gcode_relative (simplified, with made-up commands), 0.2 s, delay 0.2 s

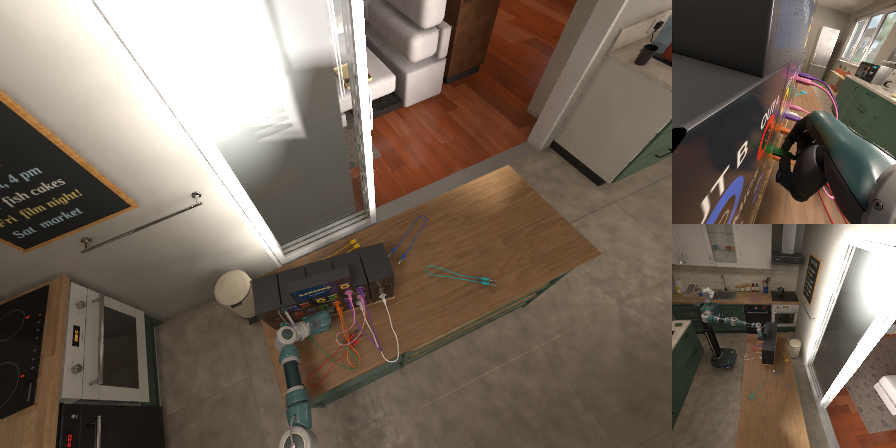R 813 -259 985, 46 -26 -85, -2 -96 28, 0, tips 15 36 106, 18 56 109, 6 45 63, -11 43 56, -22 42 51. Base. Camera 421 -392 2213, 54 0 -84, -22 -97 -14

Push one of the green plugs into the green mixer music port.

G91 G1 X-1.2 Y-0.4 Z-0.2
M100 (thumb) -6.5 -23.0 16.0
M100 (index) -6.1 22.3 19.4
